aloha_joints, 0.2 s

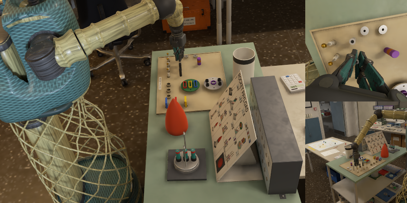R joints 100 -14 47 78 -66 -50 25, 666 289 70, 0 -1 -100, 81 -59 0, 7. Torso joints 797. Base. Camera 419 -1479 1349, 2 74 -67, 98 -14 -13
[1.740, -0.243, 0.821, 1.365, -1.159, -0.865, 0.443, 0.06, 0.797, 0.000, 0.000, 0.000]

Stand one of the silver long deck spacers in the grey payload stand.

[1.751, -0.241, 0.825, 1.373, -1.154, -0.868, 0.444, 0.00, 0.797, 0.000, 0.000, 0.000]
